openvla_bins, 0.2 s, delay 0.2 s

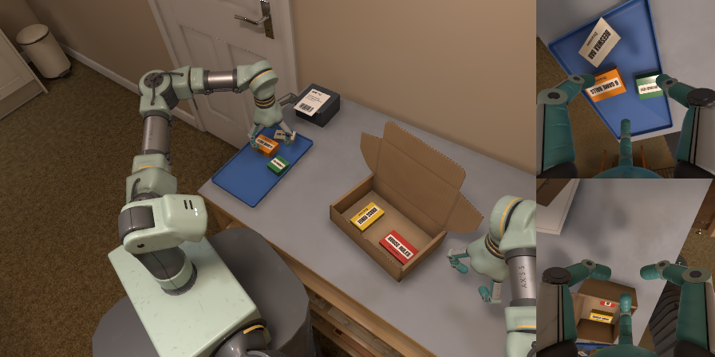R 454 215 824, 14 60 79, -88 44 -18, 44, tips 0 -30 132, 26 15 133, -26 15 133. L 12 -131 1216, 14 60 79, 85 34 -41, 95, tips 0 55 147, 48 -28 147, -48 -28 147. Base. Camera 978, -14 -60 -79

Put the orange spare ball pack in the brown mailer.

128 128 128 128 128 128 80 128 128 128 128 128 128 128 128 128 128 128 128 128 128 130 170 128 128 128 128 128 128 128 128 128 128 128 128
